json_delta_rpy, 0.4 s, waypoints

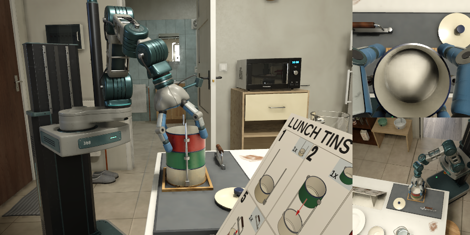R 561 125 150, 22 25 -94, 10 -97 -23, 128, tips 0 -73 157, 74 0 157, 0 74 158, -73 0 158. Camera 1129 -415 349, -73 66 -18, 67 74 -3

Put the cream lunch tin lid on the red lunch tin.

{"arm": {"position": {"x": 0.0, "y": 0.1, "z": 6.4}, "grip": 0.83, "thumb": {"thumb_x": 0.0, "thumb_y": -3.2, "thumb_z": 0.0}, "index": {"index_x": 2.8, "index_y": 0.0, "index_z": 0.0}, "middle": {"middle_x": 0.0, "middle_y": 2.1, "middle_z": 0.0}, "ring": {"ring_x": -3.6, "ring_y": 0.0, "ring_z": -0.1}}}
